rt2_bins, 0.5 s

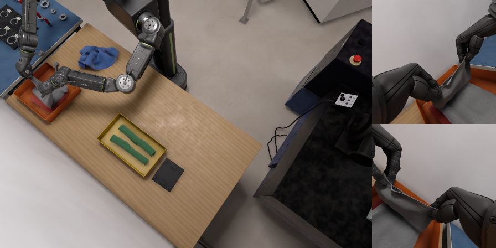R 690 -136 963, 27 19 -94, 94 16 30, 0, tips 12 37 104, 19 44 106, 3 41 106, -11 38 102, -23 40 92. L 671 -14 965, 20 -40 -90, -93 21 -30, 0, tips 14 -31 105, 17 -43 106, 4 -40 106, -10 -38 102, -23 -70 92. Base. Camera 509 888 2095, -20 -20 -96, -71 70 0

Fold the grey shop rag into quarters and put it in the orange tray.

0 108 125 108 125 140 127 255 128 128 128 128 128 128 128 128 128 128 128 128 128 128 128 108 125 110 130 140 129 255 128 128 128 128 128 128 128 128 128 128 128 128 128 128 128 128 128 128
